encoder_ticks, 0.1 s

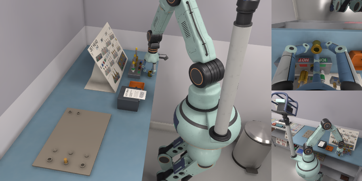R joints 53 29 118 13 28 -125, 240 -348 30, 1 0 -100, 50 87 0, 25, tips 0 -22 146, 18 10 146, -16 9 146. Torso joints 282. Base. Camera 209 908 807, 7 -80 -60, -99 -13 6
2653,2381,3394,2199,2368,628,25,0,-22,146,18,10,146,-16,9,146,282,0,0,2048

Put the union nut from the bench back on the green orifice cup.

2654,2381,3394,2198,2368,628,10,0,-10,141,4,1,138,-1,1,138,282,0,0,2048
